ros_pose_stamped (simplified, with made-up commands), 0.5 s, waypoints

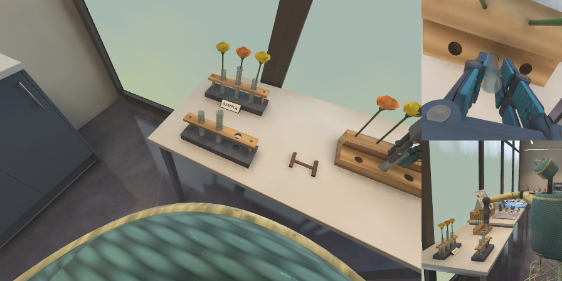R 653 -384 115, 0 0 -100, -8 -100 0, 21. Camera 119 30 601, 57 25 -79, 41 -91 0
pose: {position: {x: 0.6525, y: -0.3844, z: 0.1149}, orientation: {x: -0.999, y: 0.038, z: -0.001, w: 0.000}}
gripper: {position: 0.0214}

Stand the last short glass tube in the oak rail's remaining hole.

pose: {position: {x: 0.6532, y: -0.3843, z: 0.1400}, orientation: {x: -0.999, y: 0.038, z: -0.002, w: 0.000}}
gripper: {position: 0.0001}
